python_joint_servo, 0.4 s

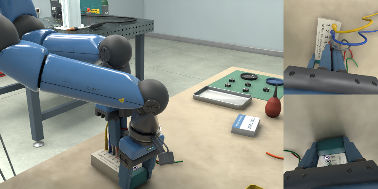R joints -13 33 41 10 -82 -130, 552 -69 19, -16 13 -98, -63 -78 0, 60. L joints -28 20 76 0 -95 -11, 498 -9 85, 0 0 -100, 63 78 0, 7. Torso joints 831. Base. Camera 658 -722 482, -13 93 -36, 99 14 0
right.servo_j([-0.227, 0.576, 0.713, 0.169, -1.423, -2.270])
right.gripper.move(0.060)
left.servo_j([-0.491, 0.342, 1.321, -0.002, -1.663, -0.185])
left.gripper.move(0.007)
torso.move(0.831)
base.move(0.000, 0.000, 0.000)

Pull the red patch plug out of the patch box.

right.servo_j([-0.227, 0.579, 0.708, 0.170, -1.420, -2.271])
right.gripper.move(0.049)
left.servo_j([-0.490, 0.346, 1.305, -0.004, -1.654, -0.186])
left.gripper.move(0.000)
base.move(0.000, 0.000, 0.001)
